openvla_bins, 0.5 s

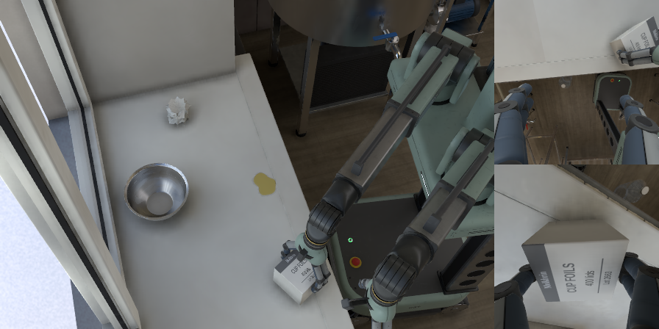R 141 277 1573, -16 63 76, 71 61 -36, 98, tips 0 -58 146, 12 58 147, -12 58 147. L 271 332 1319, -1 52 85, -13 -85 52, 126, tips 0 75 145, 12 -74 147, -12 -74 147. Camera 2535, 0 -52 -85

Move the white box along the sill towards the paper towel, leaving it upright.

128 123 120 128 128 128 162 128 137 128 128 121 128 128 121 128 128 128 128 128 128 128 255 128 128 128 128 128 128 128 128 128
